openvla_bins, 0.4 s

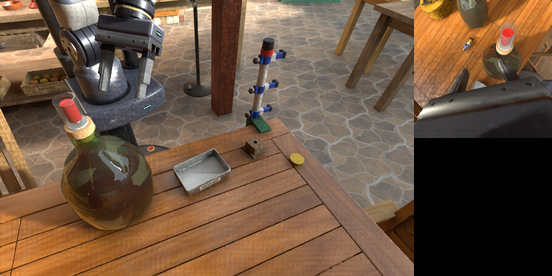R -160 -94 424, -21 97 14, -94 -24 24, 70. Camera 588, -1 -69 -72

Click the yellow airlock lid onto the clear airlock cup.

189 144 164 127 87 85 161
